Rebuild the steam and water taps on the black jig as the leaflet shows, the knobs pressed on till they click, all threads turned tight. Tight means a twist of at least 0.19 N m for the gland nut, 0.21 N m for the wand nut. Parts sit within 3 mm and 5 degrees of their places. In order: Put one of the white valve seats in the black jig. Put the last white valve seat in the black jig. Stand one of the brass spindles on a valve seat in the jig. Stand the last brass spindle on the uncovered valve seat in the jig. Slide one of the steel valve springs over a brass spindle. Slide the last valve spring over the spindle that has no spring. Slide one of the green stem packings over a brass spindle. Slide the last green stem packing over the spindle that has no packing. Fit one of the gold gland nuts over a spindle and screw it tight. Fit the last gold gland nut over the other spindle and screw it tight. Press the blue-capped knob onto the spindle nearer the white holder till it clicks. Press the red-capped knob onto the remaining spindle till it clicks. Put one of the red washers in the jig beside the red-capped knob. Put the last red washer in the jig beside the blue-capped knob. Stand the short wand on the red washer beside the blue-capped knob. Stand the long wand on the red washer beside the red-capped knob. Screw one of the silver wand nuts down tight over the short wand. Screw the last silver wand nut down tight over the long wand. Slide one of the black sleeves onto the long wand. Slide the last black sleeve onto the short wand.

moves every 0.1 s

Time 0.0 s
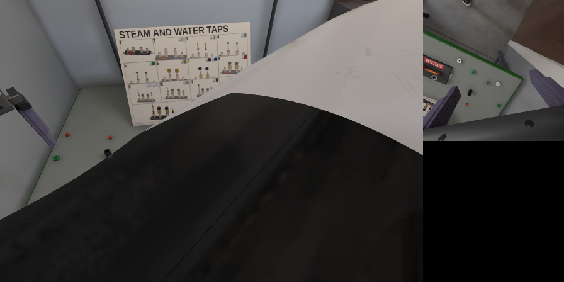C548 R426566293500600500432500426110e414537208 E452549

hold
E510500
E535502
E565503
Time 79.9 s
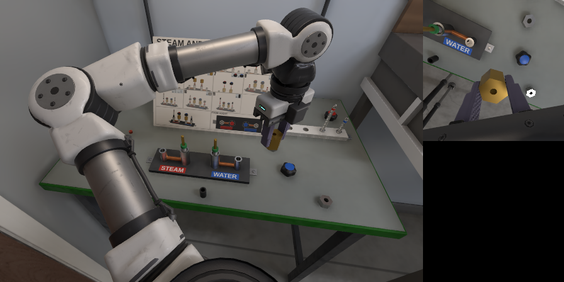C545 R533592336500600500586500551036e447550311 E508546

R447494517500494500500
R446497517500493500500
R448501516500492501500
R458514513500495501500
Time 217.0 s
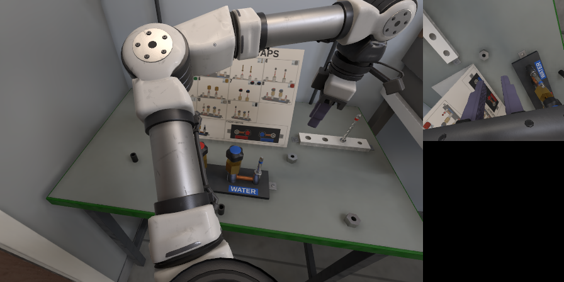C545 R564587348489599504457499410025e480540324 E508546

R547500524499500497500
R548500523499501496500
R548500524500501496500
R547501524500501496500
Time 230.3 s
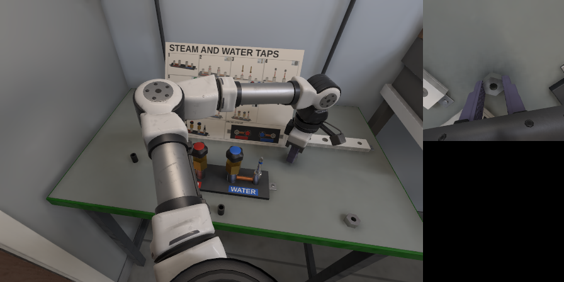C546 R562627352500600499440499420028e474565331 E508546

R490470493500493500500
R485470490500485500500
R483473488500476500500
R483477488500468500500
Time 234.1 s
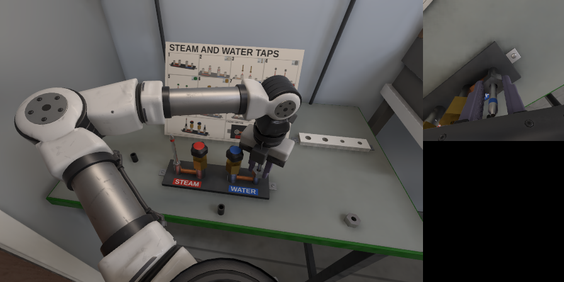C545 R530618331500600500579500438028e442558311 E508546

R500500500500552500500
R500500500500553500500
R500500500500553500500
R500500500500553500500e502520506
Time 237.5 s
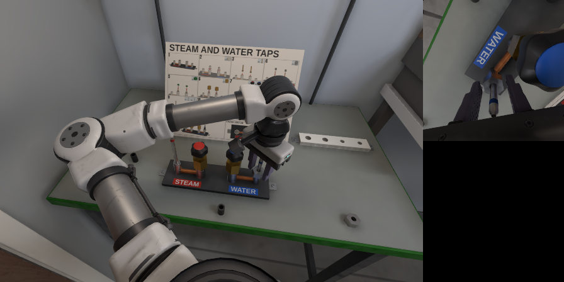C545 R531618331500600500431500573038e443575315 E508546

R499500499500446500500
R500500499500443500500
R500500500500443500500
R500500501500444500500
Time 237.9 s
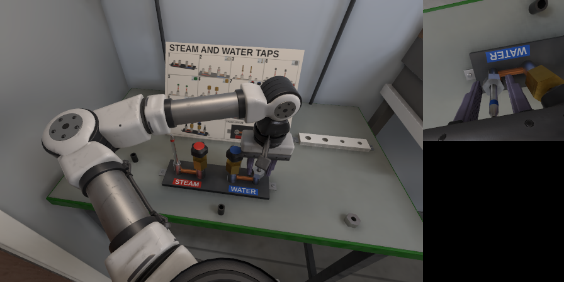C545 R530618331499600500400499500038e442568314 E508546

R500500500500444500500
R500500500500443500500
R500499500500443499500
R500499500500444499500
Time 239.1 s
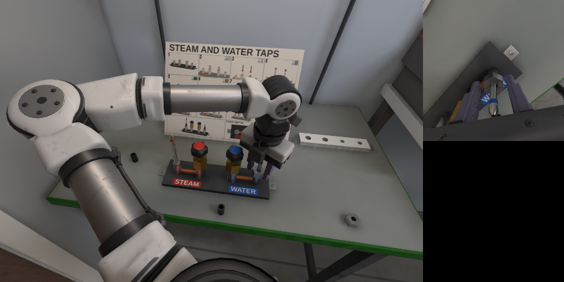C545 R530618331500600499580500440038e443553309 E508546

R500500500500443500500e499501500
R500500499500444500500e500497499
R500500500500444500500e499502500
R500500500500443500500e500498499
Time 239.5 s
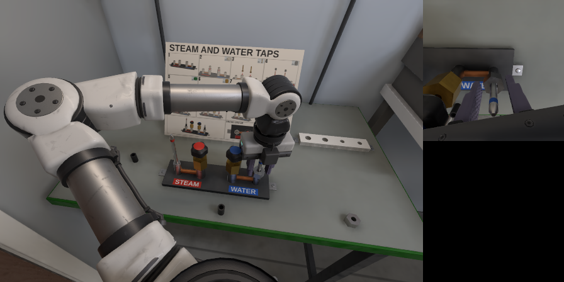C545 R530618331500600499598500519038e443553309 E508546

R500500500500443500500e501502501
R500500500500444500500e500500500
R500500500500452500500
R500500500500463500500
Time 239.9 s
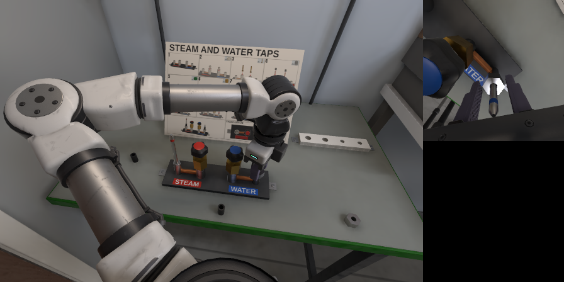C545 R530618331500600499555500583038e443551308 E508546

R500499500500478500500
R500500500
hold
R500500500500500500483
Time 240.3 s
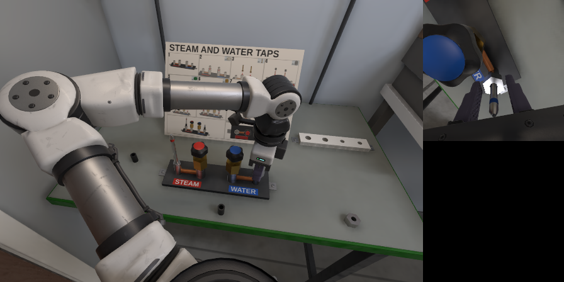C545 R530618331500600499538500593038e443549308 E508546

hold
hold
hold
hold
hold
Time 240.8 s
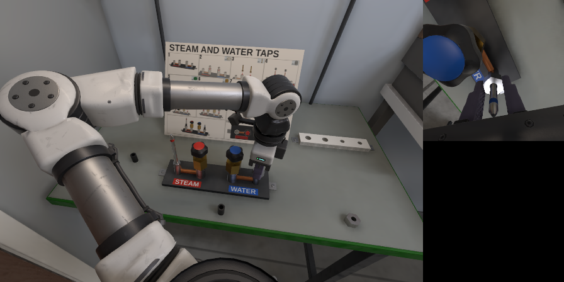C545 R530618331500600500538500593028e443549308 E508546

R500500500500502500500
R500500500500519500500e499510504
R500500500500540500490
R500500499500552500500
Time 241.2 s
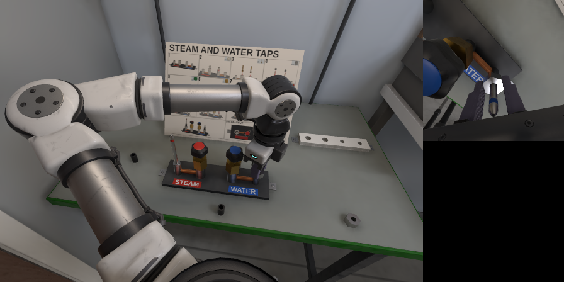C545 R530618331500600499570500572028e443553309 E508546

R500500499500555500500
R500500499500555500500e497522506
R500500499500555500500
R500500499500555500500
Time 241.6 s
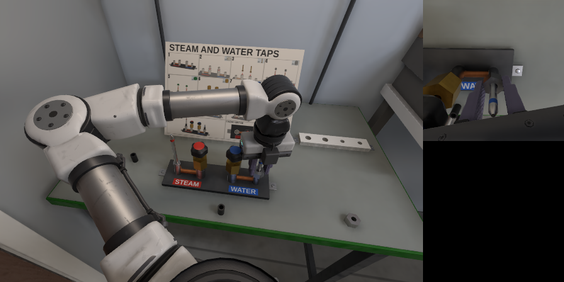C546 R531618331500600500600500499028e442561311 E508546

R500500499500555500500
R500500499500555500500
R499500499500555500500e500519504
R499500499500555500500
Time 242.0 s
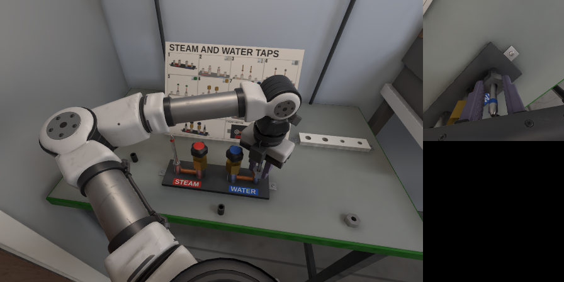C545 R530618331500600500568500427028e442568313 E508546

R499500500500555500500
R499500500500556500500e501509502
R499500500500556500500e500496499
R499500500500555500500
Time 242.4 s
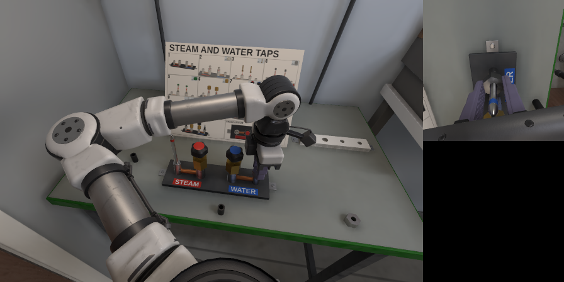C545 R531618331500600499493499400028e442572314 E508546

R499500500500555500500
R499500500500555501500e500497500
R499500500500555500500e500495499
R499500500500555500500
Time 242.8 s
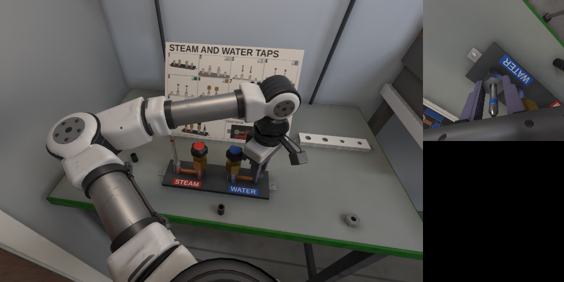C545 R530618331500600499423499437028e442572314 E508546

R499500500500555500500e501499500
R499500500500555500500e499492498
R499500500501555500500
R500500500500555500500e500503501
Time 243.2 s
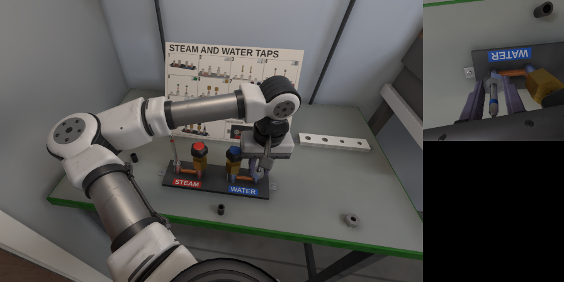C545 R530618331500600499401500512028e442572314 E508546

R500500500500555500500e499496499
R500500500500556500500
R500500500500554500500
R500500500500537500500
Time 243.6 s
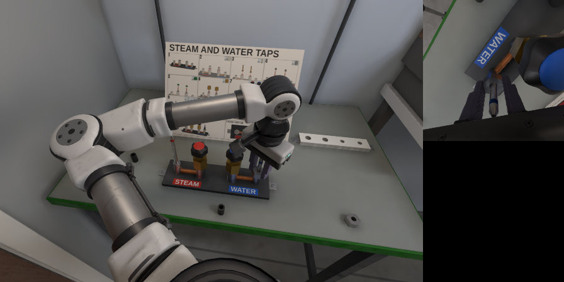C545 R530618331500600499438500578028e442573315 E508546

R500500500500516500500
hold
hold
R500500500500499500510
hold
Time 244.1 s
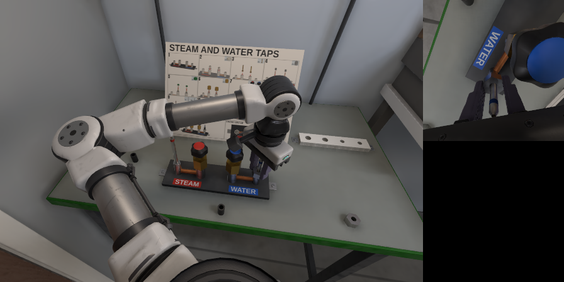C545 R530618331500600499443500582028e443574315 E508546

hold
hold
R500500500500499500500
R500500500500482500500
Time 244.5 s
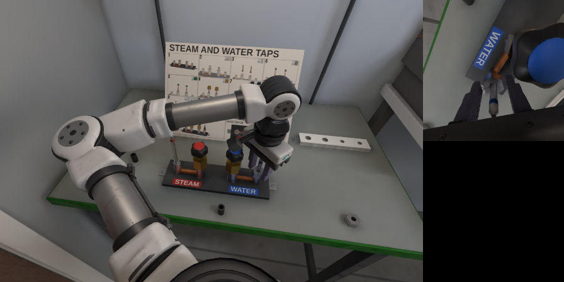C545 R530618331499600499443500582038e443574315 E508546

R500500500500459500500
R500500500500446500500
R500500500500444500500
R500500500500444500500
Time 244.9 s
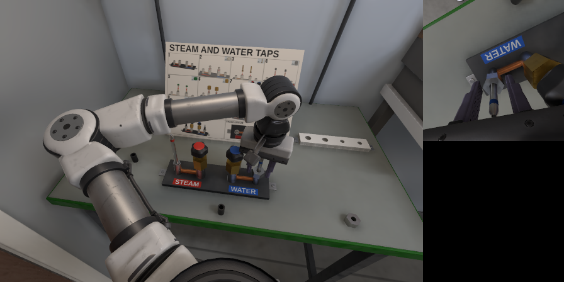C545 R531618331500600499404500526038e442569314 E508546

R500500500500443500500
R500500500500443500500
R500500500500444500500
R500499500500444500500
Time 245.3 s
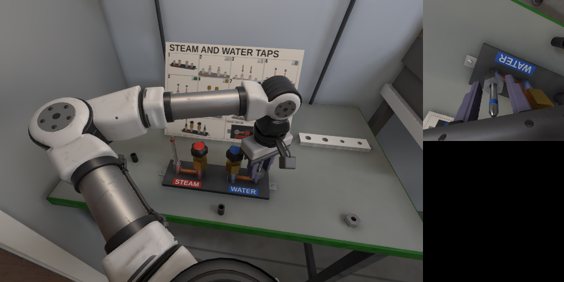C545 R530618331499600499416499446038e442562312 E508546

R500499500500443500500e501477493
R500500500500443500500
R500500500500443500500
R500500500500444500500e499497498
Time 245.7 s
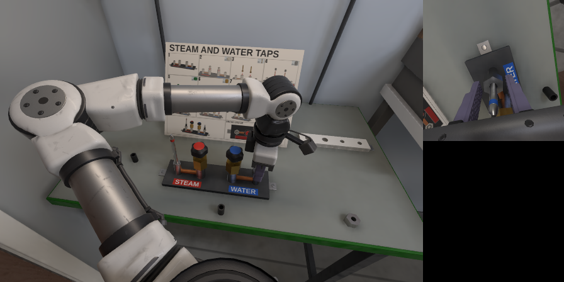C545 R530618331499600499484499401038e443552309 E508546

R500500500500444500500
R500500500500443500500e499504501
R500499500500443500500e499502500
R500500500500444500500e500500500
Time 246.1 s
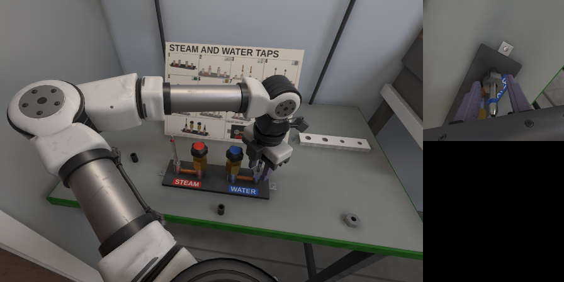C545 R531618331500600499562499422038e443553309 E508546

R499500500500444500500e500499499
R500500500500443500500e500498499
R500500500500443500500e500503501
R500500500500443501500e501498500
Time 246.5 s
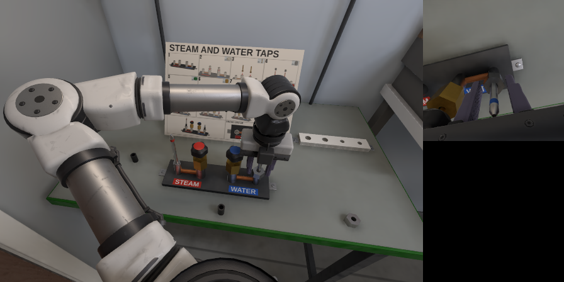C545 R530618331500600499600500494038e442553309 E508546

R500500499500444501500e501501501
R500500500500444500500e500500500
R500500500500444500500e500498499
R500500500500452500500e500503501
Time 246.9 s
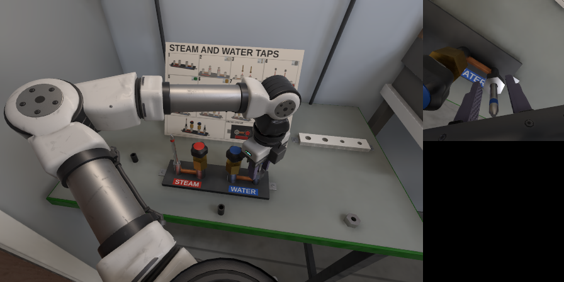C545 R530618331500600499572501569038e443552309 E508546

R501500500500463500500
R500500500500478500500e500499500
R500500500500491500500
hold
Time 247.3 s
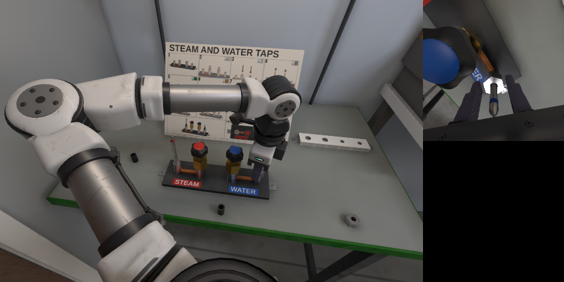C545 R530618331500600499543501590038e443553309 E508546

R500500500500500500483
hold
hold
hold
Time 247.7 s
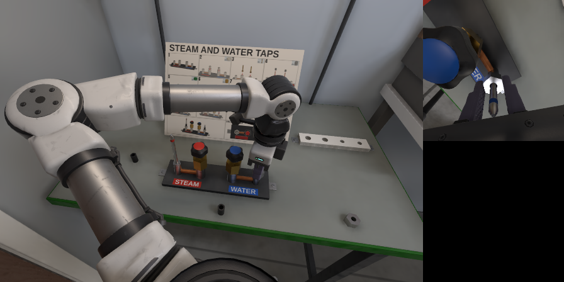C545 R530618331500600499543500590028e443553309 E508546

hold
hold
R500500500500502500500
R500500500500518500490
R500500500500539500500
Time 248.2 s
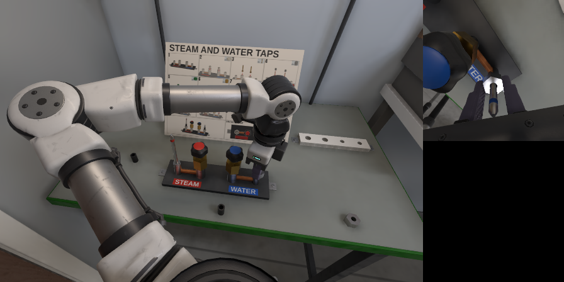C545 R530618331500600499558500581028e442554309 E508546

R500500500500552500500
R500500500500554500500e500521507
R500500500500554500500
R500500500500555500500
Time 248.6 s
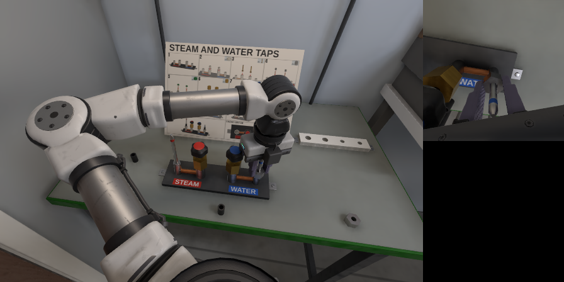C545 R531618331500600499599500515028e442562312 E508546

R500500500500555500500
R500500500500555500500
R500500500500554500500e500520505
R499500500500554500500
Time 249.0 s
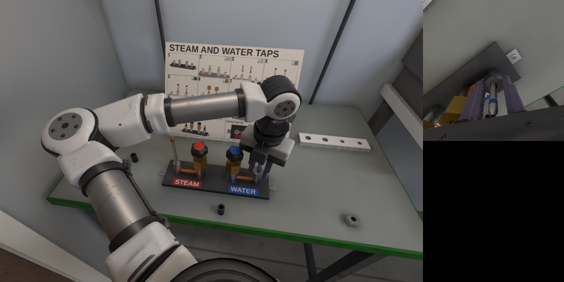C545 R531618331500600499579500439028e442569314 E508546

R499500500500555500500
R500500500500555500500e499506501
R500500500500555500500e499496499
R500500500500554500500
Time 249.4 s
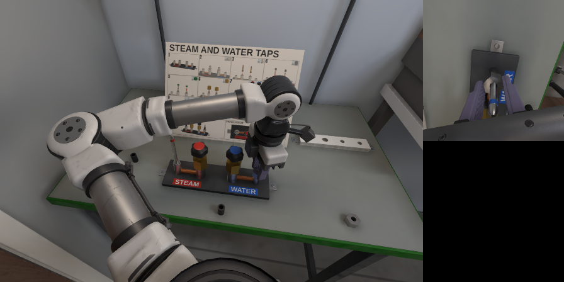C545 R531618331500600499511499401028e442572315 E508546

R499500500500554500500
R499500500500555500500e498496498
R500500500500555500500
R500500500500555500500
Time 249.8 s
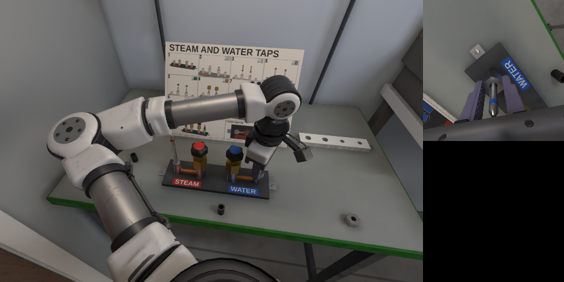C545 R531618331500600499436499423028e442572315 E508546

R500500500500555500500e499497499
R500500500500554500500e499491498
R499500500500554500500
R499500500500555500500e499504500
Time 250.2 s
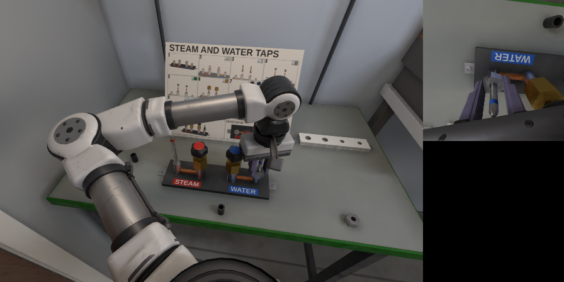C545 R530618331500600499400500493028e442572314 E508546

R500500500500555500500e500495499
R500500500500555500500
R500500500500555500500
R500500500500553500500
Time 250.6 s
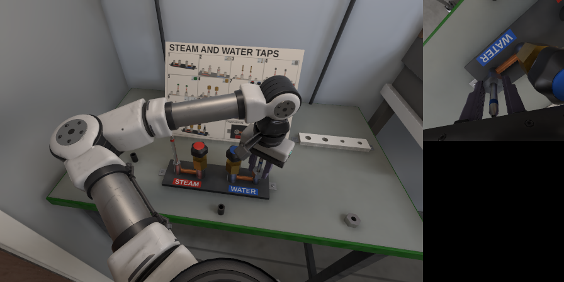C545 R530618331500600500426500567028e442573315 E508546

R500500500500536500500
R500500500500515500500
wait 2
R499500500500500500510
hold
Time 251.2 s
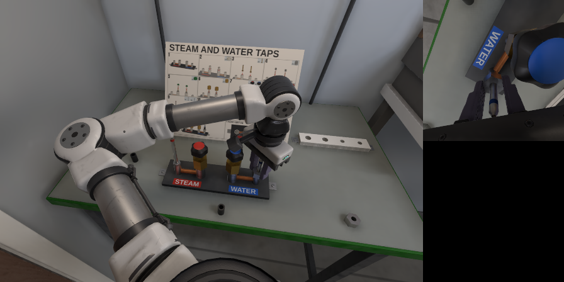C545 R531618331500600500443500582028e443576315 E508546

hold
hold
hold
hold
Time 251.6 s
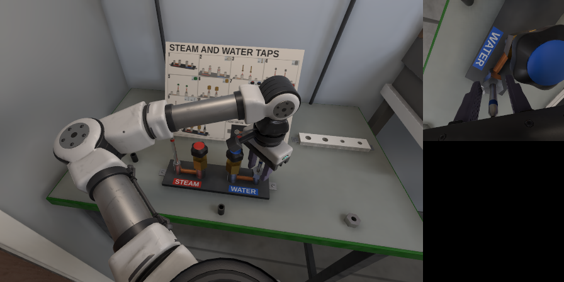C545 R530618331500600500443500582038e442576315 E508546

R501500500500492500500
R501500500500472500500
R500500500500454500500
R499500500500447500500
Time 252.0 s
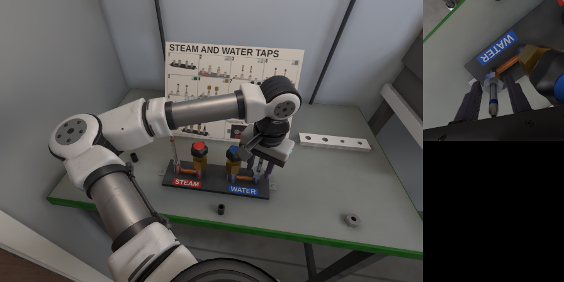C545 R530618331500600500412500548038e442573315 E508546

R500500500500446500500
R500499500500446500500
R500499500500446500500
R500500499500447500500
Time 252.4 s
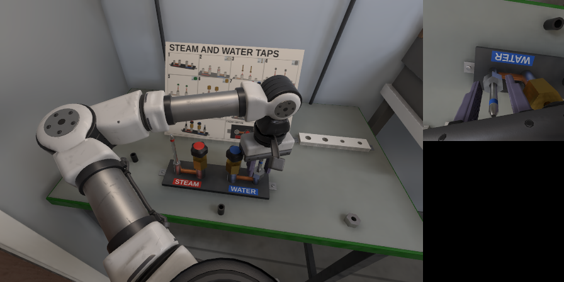C545 R530618331499600500404499470038e442566313 E508546

R500500500500447500500
R500500500500446499500
R500500500500446499500
R500500500500446500500
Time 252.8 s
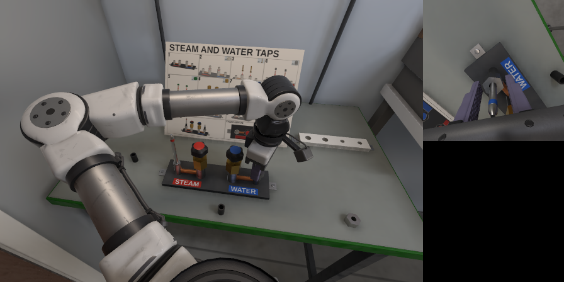C545 R530618331500600499454499411038e442559311 E508546

R500500500500446500500
R500499500500447500500
R500499500500447500500e501492498
R500500500500446500500e500496499
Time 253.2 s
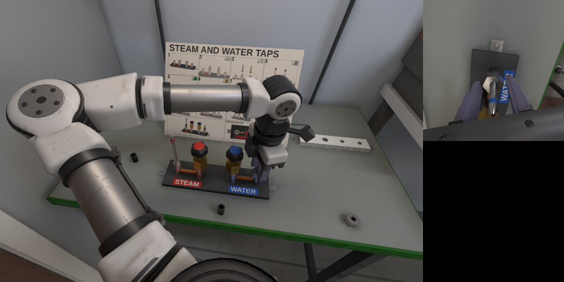C545 R530618331500600499531500405038e443553309 E508546

R500500500500446500500e500501500
R500500500500446500500e500502500
R500500500500447500500
R500500500500447500500e500500500
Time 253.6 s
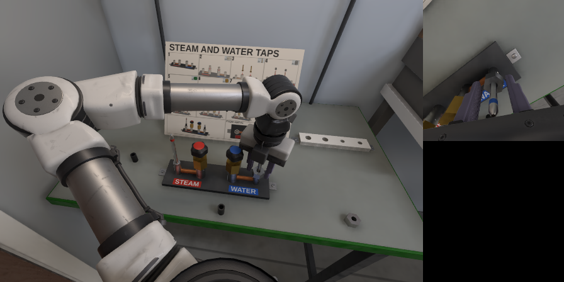C545 R530618331499600499589500455038e443552309 E508546

R500499500500450500500e499503501
R500500500500458500500
R500500500500470500500
R500500500500485500500
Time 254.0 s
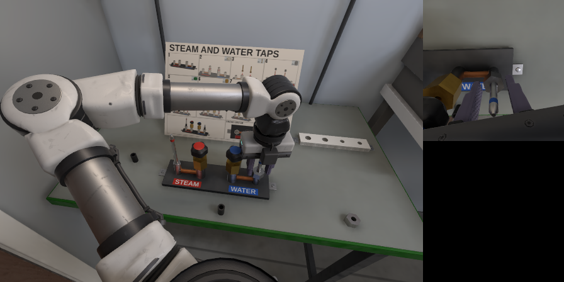C545 R530618331500600499600500507038e443551308 E508546

R500500500
hold
R500500500500501500483
hold
R500500500
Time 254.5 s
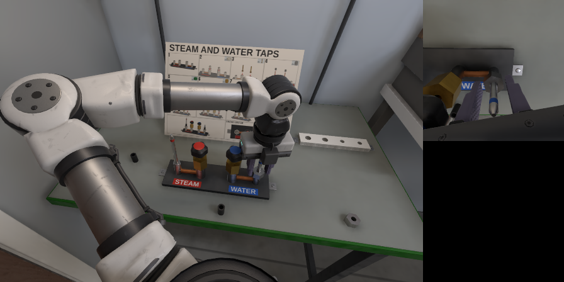C545 R530618331500600499600500508030e443550308 E508546

hold
hold
hold
R500500500500509500500
R500500500500530500490
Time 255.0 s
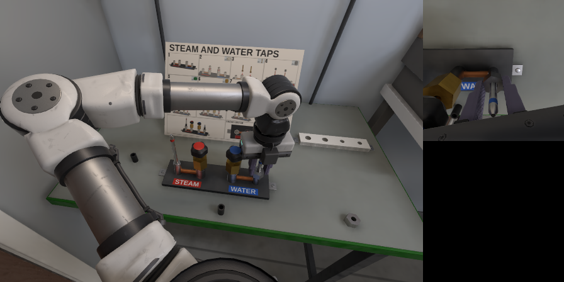C545 R530618331500600499600500503028e443551308 E508546

R500500500500548500500
R500500500500555500500
R500500500500556500500
R500500500500556500500
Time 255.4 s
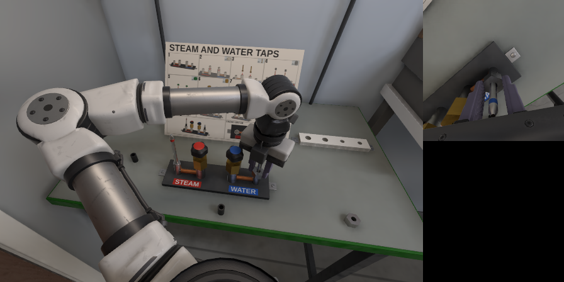C545 R530618331500600499575500434028e442558311 E508546

R500500500500556500500e498522506
R500500500500556500500
R500500500500556500500
R500500500500557500500
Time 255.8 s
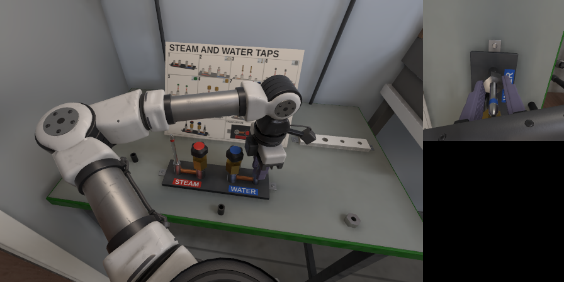C545 R530618331499600499502499400028e442566313 E508546

R500500500500557499500
R500500500500556499500
R500500500500556500500e500504501
R500500500500556500500e501497500
